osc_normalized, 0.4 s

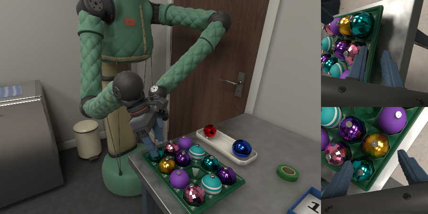R 810 -411 111, 35 24 -90, 56 -83 0, 74. L 705 -310 58, 63 -55 -55, -59 11 -80, 24. Camera 1166 -737 454, -67 63 -40, 68 73 2

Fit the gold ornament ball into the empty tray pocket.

[0.029, 0.014, -0.056, 0.000, 0.000, 0.000, -0.34, 0.132, -0.099, -0.113, 0.000, 0.000, 0.000, 0.56]
